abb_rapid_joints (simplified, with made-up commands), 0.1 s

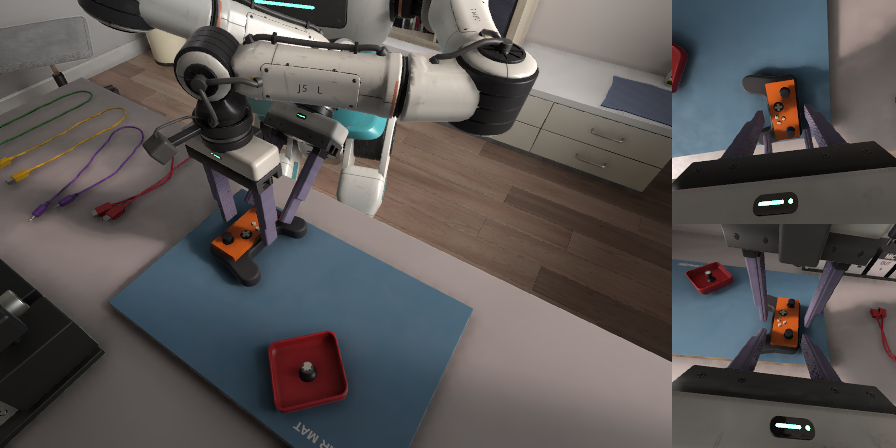R joints 102 -17 -109 112 67 -107 150, 375 31 781, 71 -26 -65, -36 -93 -3, 65. L joints 89 16 -86 97 90 -94 60, 421 13 784, 1 0 -100, -36 -93 0, 75. Torso joints 199. Base. Camera 774 236 1246, -63 -15 -76, -24 97 1
T_ROB_R: MoveAbsJ [102.2,-16.9,-109.4,111.9,66.6,-106.6,150.5], v10, fine, tool0;
T_ROB_R: g_MoveTo 65.0;
T_ROB_L: MoveAbsJ [89.5,15.8,-86.1,96.8,89.7,-93.7,60.0], v10, fine, tool0;
T_ROB_L: g_MoveTo 75.1;
Set_torso [199.1];
Set_base [0.0,0.0,0.0];

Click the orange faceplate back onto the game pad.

T_ROB_R: MoveAbsJ [102.6,-16.2,-108.2,111.6,68.5,-106.4,148.1], v50, fine, tool0;
T_ROB_R: g_MoveTo 64.9;
T_ROB_L: MoveAbsJ [90.7,15.7,-84.9,96.7,91.1,-95.1,60.1], v50, fine, tool0;
Set_base [-0.1,0.0,0.0];
